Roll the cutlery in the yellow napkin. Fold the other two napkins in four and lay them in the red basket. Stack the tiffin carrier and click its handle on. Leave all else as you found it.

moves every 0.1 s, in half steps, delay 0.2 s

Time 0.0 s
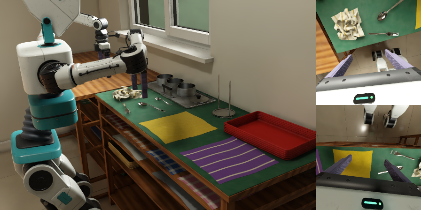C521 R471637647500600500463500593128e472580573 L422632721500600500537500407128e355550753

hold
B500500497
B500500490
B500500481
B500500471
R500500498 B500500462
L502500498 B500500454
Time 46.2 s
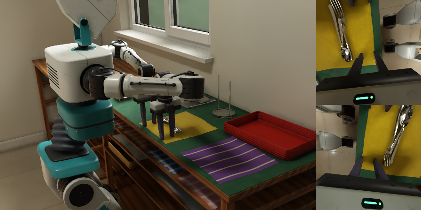C521 R500677608500600500588500548040e522597537 L480677646500600501412500453041e444597711

R504506501500500500490 L503506503500500500490
R505506503500500500490 L507506504500500500493
R509506504 L509506506
R509506504500500500490 L511506507500500500490
R509504504500500500490 L511506507
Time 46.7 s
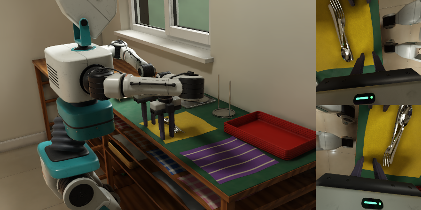C521 R500677608500600500588500548031e522597537 L480677646499600500412500453031e444597711

R511506505500500498490 L509506506500498500490
R511506505500500498490 L509506506500498500490
R511504505500500500490 L507506506500500500492
R511504505500500500490 L509506506
R509506504500500498490 L509506506502500500495
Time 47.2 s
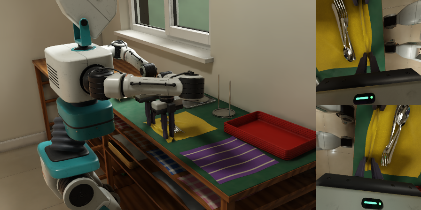C521 R502677609500600500588500548020e522597538 L482677647500600500412499452006e444598711

R509506506500500498490 L509506506
R509506504 L509508506
R507506504500500500495 L507508506500500498500
R505506503500500500495
hold
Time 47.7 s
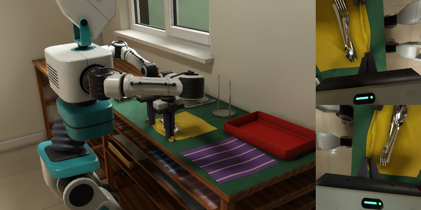C521 R503677610500600500588500548006e522597538 L483677648499600500412499453002e444598710

hold
L505506505
R504508501
hold
hold
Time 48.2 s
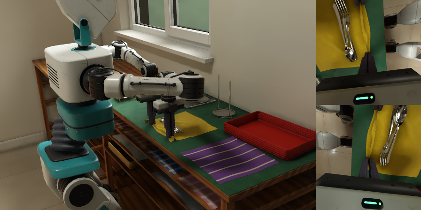C521 R503677610499600499588501548006e522597538 L483677648499600500412499453002e444598711

R507502504500500500500 L507500506500498502500
R509494504499500504500 L509492506499498504500
R509486506496500507500 L507484506497498505500
R507478506496500509500 L505478503496498509500
R509478506494500509500 L507480506493500511500
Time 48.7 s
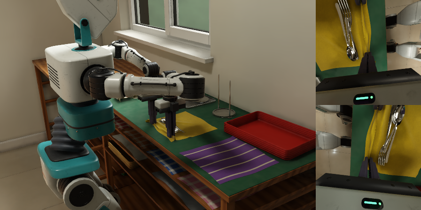C521 R504676610497600499588503548006e522597538 L484676648497600499412497452002e444597711

R511482505493500511500 L509484504493500511500
R511486507493500511500 L509488506495500511500
R511488507493500511500 L509488504495500511500
R511490507493500511500 L511490507493500511500
R511492505493500511500 L511492507493500511500
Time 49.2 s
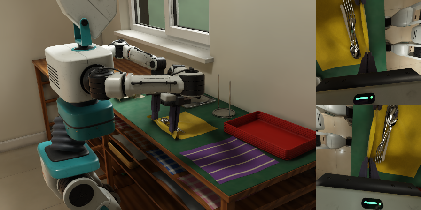C521 R507671612487599493587514547006e522595542 L486671650487599494413486452002e445597710

R511494507495500511500 L511494507493500511500
R511496507495500511500 L511496505493500511500
R511498507494500509500 L513498507495500511500
R511498505494500509500 L513498507495500511500
R513498507493500511500 L511498507493500511500
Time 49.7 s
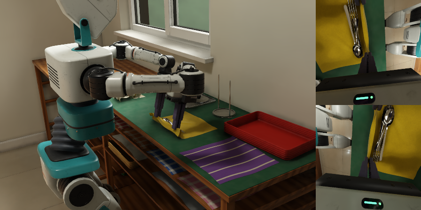C521 R510669613477596488585527546006e523596547 L489669651477596487416473453002e447598708

R513498507493500511500 L511498507494500509500
R511500507493498511500 L513498507495500511500
R513500507495500511500 L515498507495500511500
R515500507493500511500 L513500505493500511500
R515498507494500509500 L513500507494500509500
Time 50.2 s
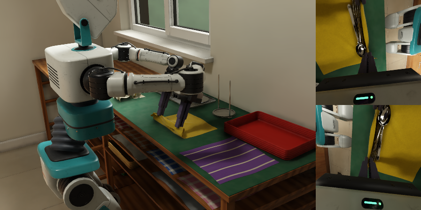C521 R513669615467592482581538545006e523597554 L493668653466592482419462455002e450600703

R513500507494500509500 L514500509493500511500
R515502507493500511500 L515502507495500511500
R517504508493500511500 L515504507495500511500
R515506507496500509500 L514506509496500509500
R513506507496500509500 L515506507496500509500
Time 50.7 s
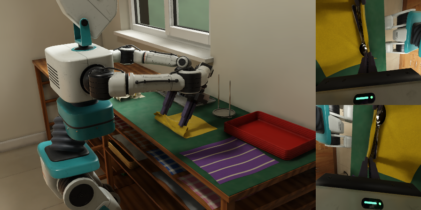C521 R517669618457587476576549542006e522599562 L497669655457587477424451458002e455602696

R511504507494500507500 L511504507496500507500
R509504506497500505500 L507504504497500505500
R505504503 L505502503
L504502501500500502500
hold
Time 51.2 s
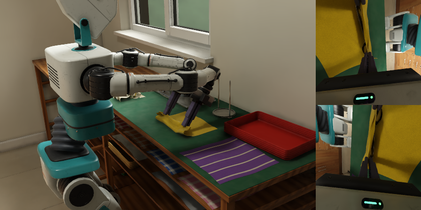C521 R520670619450583473572556540006e520602571 L500670657451583473428444460002e459604687

hold
hold
R500498500500500502500
R500500500500500502510 L500498500500500500514
hold
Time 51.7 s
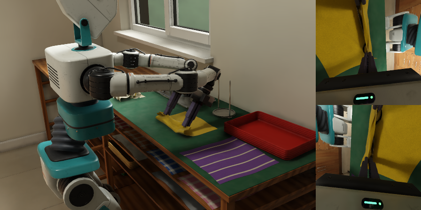C521 R521670619450583473572556540006e520602571 L500670657450582473428443460002e460605685

hold
hold
hold
hold
hold
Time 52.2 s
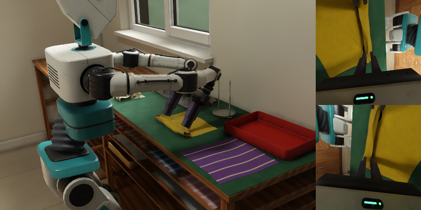C521 R520670619450582473572557540016e519602572 L500670657450582473428443460016e460604685

hold
hold
R503498503500500498500 L503502503500500498500
R509498506501500494500 L507502504503500495500
R513498507504500491500 L511500507504502493500
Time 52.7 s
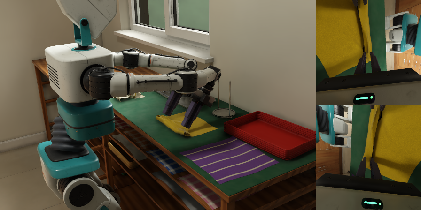C521 R521670619450582473572557540016e519602572 L500670657450582473428443460016e460604685

R515498507505500489500 L515498507505502489500
R518498510507500489500 L519500508507500487500
R520498513507500489500 L518498510507500489500
R518498510507500487500 L518498510505500489500
R519496508507500487500 L518498510505500487500e494484517
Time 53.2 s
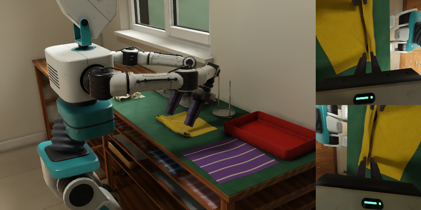C521 R525669622458588477577548542016e520600571 L504670659458588477423452458016e459603687

R518496510507500487500 L516496510507500487500e494480517
R518496510507500487503 L517496508507500487503
R518498510507500489500 L518498510507500487500
R518498510507500489505 L520498513507500489505
R520498511507500487500 L522496511507500489500
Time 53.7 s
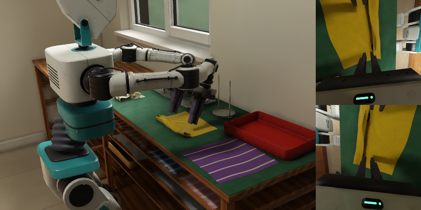C521 R530668624469593483582536545016e521597568 L509669662468593483418464456016e458599691

R522496511507500487500 L522496511507500487500
R522496511507500487500 L522498511507500487500
R522498513507500487504 L522498513507500487504
R524498512507500489500 L522498513507500487500
R524498514507500489500 L524498514507500487500
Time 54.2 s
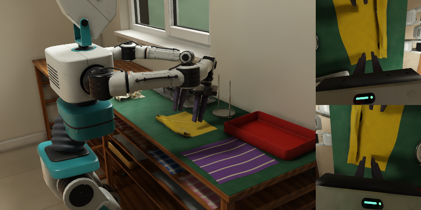C521 R535668628480597489585523547025e521595566 L515668665479597489415477454025e457597693

R524498514507500487500 L524498512505500489500
R522502511507500487503e501488494 L524500512505500489503
R522508511507500487500 L524508514507500487500
R522514513507500487500 L524516514507500487500
R520518511505500489500 L520518511507500489500
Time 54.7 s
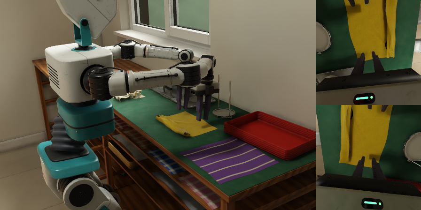C521 R542668631491599495587510548028e522593564 L521668668491599495413489453028e456595694

R518518510504500491500 L516518510506500491500
R512514509503500495500 L513514507504500493500
R509510504503500497500 L509510506
L503506503500500498500
R500502500
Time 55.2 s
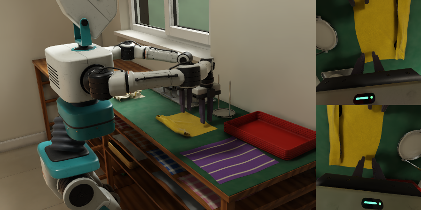C521 R546672634499600499588501548028e522594564 L526672671499600500412499452028e456596695

hold
hold
R495494495 L493492496
R488486489500500500496 L485486495500500500496
R481478483 L475478492e486480524
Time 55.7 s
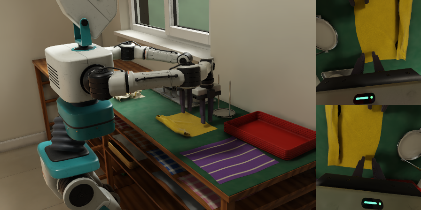C521 R547672634500600500588500548028e522595564 L526673671500600500412500452028e456597695

R476474480500500500492 L469474491500500500492e482474525
R473476475 L466476488
R471482473500500500497 L464484488500500500489
R469486473 L465490490
R465492472500500502497 L465494490498500502497
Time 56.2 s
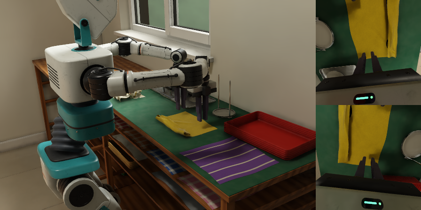C521 R541667628501600500588500548017e523592557 L518667669500600500412501452017e452592701

R466496470 L464498488
R466496470500500502497 L463498490500500502497
R464496469 L463498490
R462496467 L463498490
R464498467 L465500490500500500500
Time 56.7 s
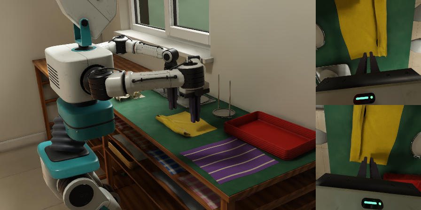C521 R531665620500600500588500548011e523590547 L508666666500600500412500452011e447591708

R464498469500500500497 L466500488500500500497
R463498471 L467500491e490488510
R463500471 L467500491e490492510
R461504471 L468506489e490498510
R461508471500500502494 L468514489500500502494e490502510
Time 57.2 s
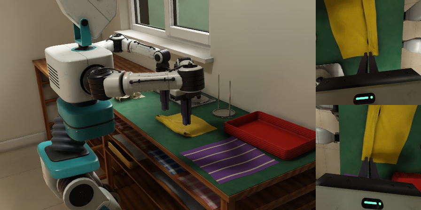C521 R521664612501600501588499548006e521589537 L499665663501600500412501452006e443589712

R463516473 L471524491e492512508
R468524478 L475536492e494518507
R480528487 L485538495
R493526494 L495532497
R498522498 L498524500
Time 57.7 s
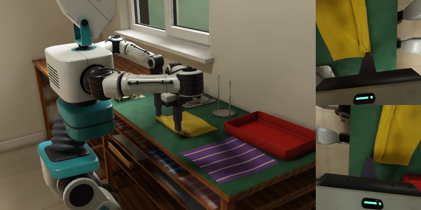C521 R511668605500600501588499548000e520591530 L491672660500600500412500452000e440591714

R500516500 L500516500
L502508500
hold
hold
R500500500
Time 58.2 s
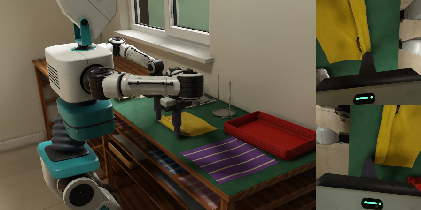C521 R511672604500600501588500548000e520593530 L491676660500600500412500452000e441594714

hold
hold
hold
R499494506
R499486512
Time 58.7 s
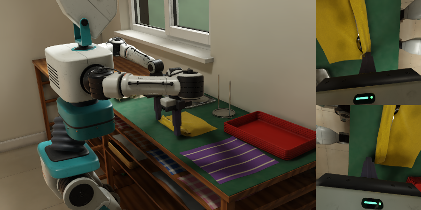C521 R511672604500600500588500548000e520593530 L491677660500600500412500452000e441594714

R500480518498500500500
R499480524
R499486531
R500492535e506488538
R499498539
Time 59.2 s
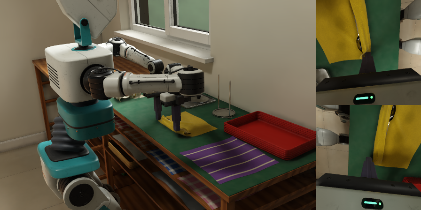C521 R511668609500600500588500548000e521591535 L491676660500600500412500452000e441594714

R501500543
R502502544
R503504540
R503508531
R503512521
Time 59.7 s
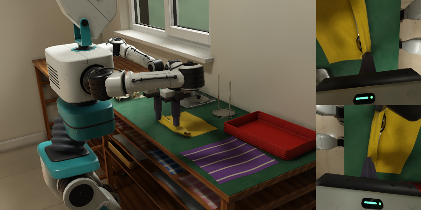C521 R511668620500600499588500548000e523590546 L491676660500600500412500452000e441594714

R503518513
R502524511
R503522507
R502516502
R500508500
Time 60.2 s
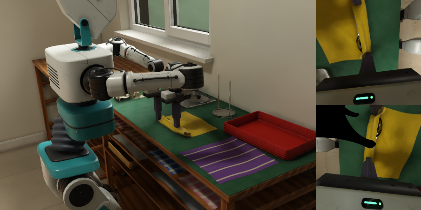C521 R512673625500600499588500548000e523592552 L491676660500600500412500452000e441594714

R500504500
hold
hold
hold
hold
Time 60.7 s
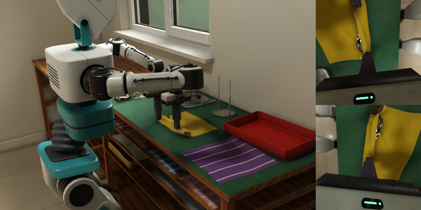C521 R512674625500600500588500548000e523594552 L491676660500600500412500452000e441594714

hold
R503500503 L502502502
R507500504 L505502503
R511500507 L511502507
R513502507 L515500507
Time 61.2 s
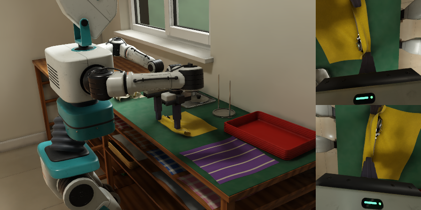C521 R512674625500600500588500548000e523594552 L491677661500600500412500452000e441594714

R515502507 L516500510
R516500510 L516500510
R516500510 L517498508
R515502507 L517496508
R513504507 L516496510
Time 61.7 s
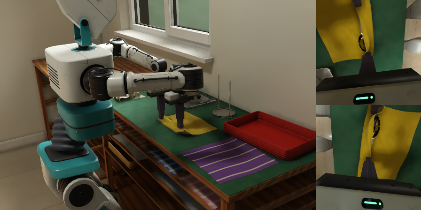C521 R516674628500600500588500548000e523594554 L495677663500600500412500452000e441595713

R513504507 L516498510
R515504507 L517500508
R514506509 L517500508
R516504510 L516498510
R515502507 L516496510
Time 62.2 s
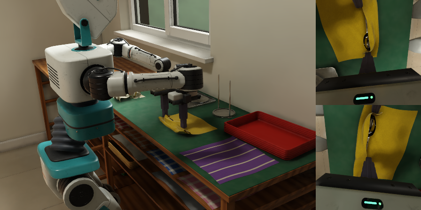C521 R520675630500600500588500548000e523595556 L500676665500600500412500452000e443595712

R515498507 L517494508
R515496507 L515494507
R513494507 L513494507
R511494507 L511494507
R509494504 L509494504
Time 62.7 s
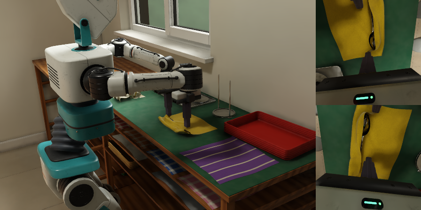C521 R524675632500600500588500548000e522595558 L504675668500600500412500452000e444595711

R505496503 L505496503
hold
hold
hold
hold
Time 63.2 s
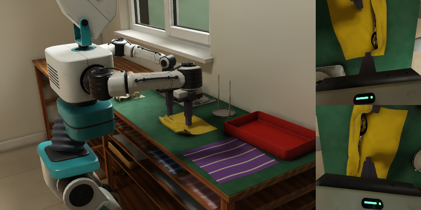C521 R526674633500600500588500548000e522595559 L506674669500600500412500452000e444595710

R506496499 L506498501e502494498
R514494501502500500510 L514494501500500500510e506494493
R520492500502500500509 L520492502500500500509e508494490
R524492501500500500513 L524492503500500500513
R528490502 L528492502
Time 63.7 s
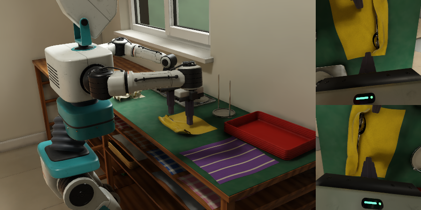C521 R528673633500600500588500548000e522594559 L508673669500600500412500452000e445594710

R528492502500500500518 L530494503500500498517
R528494502 L530496505
R528496502500500500504 L530498505500500500510
R531498501 L530500503
R533502499500500498503 L532502503500500498503
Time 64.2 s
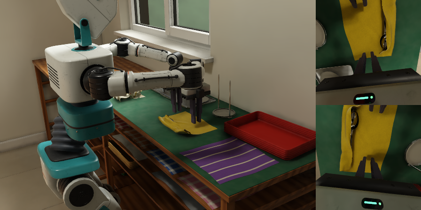C521 R535671633500600500588500548022e522594560 L515671670500600500412500452022e449594705

R533506499 L534504504
R533508499500502500503 L534506504500498500503
R529510500 L528510502
R522514501 L522514503500500498500
R514516503 L514516503
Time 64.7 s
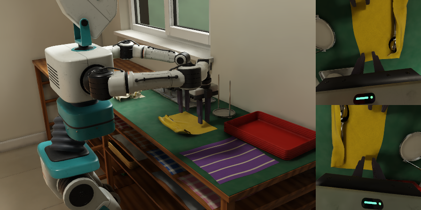C521 R544672633500600500588500547028e522595562 L524672671500600500413499452028e454596698

R507518504 L507518504
R503516503 L503516503
R502512500 L502512502
R500506500 L502506500
hold
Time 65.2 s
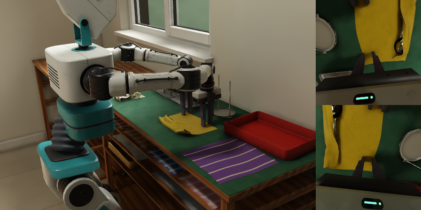C521 R547677634500600500588500547028e522597564 L527677672500600500412500452028e456599695

hold
hold
hold
hold
hold
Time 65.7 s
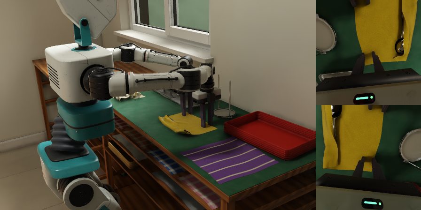C521 R547677634500600500588500547028e522598564 L527677672501600500412501452028e456599695

hold
hold
hold
hold
hold
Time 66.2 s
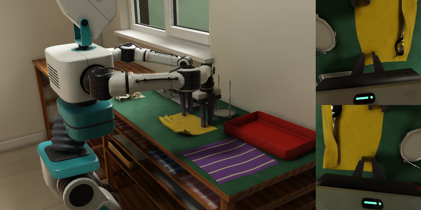C521 R547677634500600500588500547028e522598564 L527677672501600500412501452028e456599695

hold
hold
hold
hold
hold
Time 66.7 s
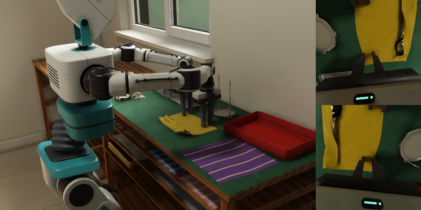C521 R547677634500600500588500547028e522598564 L527677672501600500412501452028e456599695

hold
hold
hold
hold
L500502500
